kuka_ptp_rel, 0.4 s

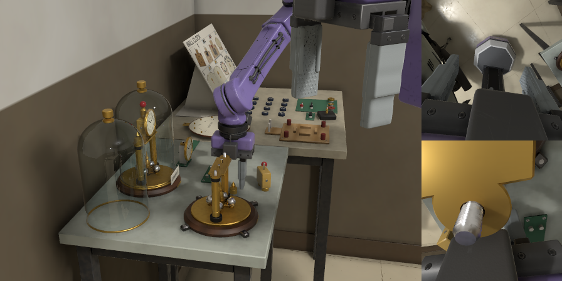R joints 90 93 55 116 -88 -69 -5, 344 -431 30, 0 0 -100, 78 -63 0, 32. L joints 142 19 46 82 -9 -99 69, 531 125 414, 0 0 -100, 0 -100 0, 94. Torso joints 821. Base. Camera 836 473 551, -40 -84 -37, -90 44 -2

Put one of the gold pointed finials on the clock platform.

R: PTP_REL {A1 -0.28, A2 -0.77, A3 -0.65, A4 -0.66, A5 -0.52, A6 1.20, A7 -0.07}
L: PTP_REL {A1 -0.03, A2 -0.02, A3 0.00, A4 -0.05, A5 0.01, A6 -0.01, A7 -0.01}
